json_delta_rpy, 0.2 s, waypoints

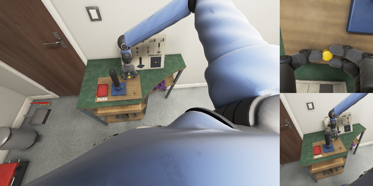R 700 -77 12, 0 1 -100, 17 99 1, 12, tips 0 -19 157, 15 16 160, -15 16 160. Base. Camera 121 -22 758, 46 -13 -88, -26 -96 0

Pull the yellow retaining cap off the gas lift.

{"arm": {"position": {"x": 0.0, "y": 0.1, "z": 0.1}, "grip": 0.10, "thumb": {"thumb_x": 0.0, "thumb_y": -2.2, "thumb_z": 0.0}, "index": {"index_x": 0.0, "index_y": 2.0, "index_z": 0.0}, "middle": {"middle_x": 0.0, "middle_y": 2.0, "middle_z": 0.0}}, "base": {"forward": 0.1, "left": -0.1, "turn_left": 0.0}}
